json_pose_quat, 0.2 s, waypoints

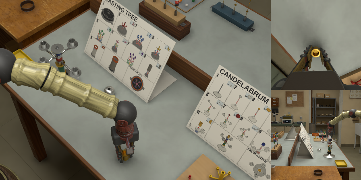R 620 -554 31, 1 1 -100, 94 -35 0, 26. Camera 201 -1184 1382, 37 50 -78, 81 -58 1
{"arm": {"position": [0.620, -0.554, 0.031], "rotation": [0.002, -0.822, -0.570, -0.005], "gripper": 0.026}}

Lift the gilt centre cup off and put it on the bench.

{"arm": {"position": [0.621, -0.554, 0.025], "rotation": [0.001, -0.821, -0.570, -0.005], "gripper": 0.013}}
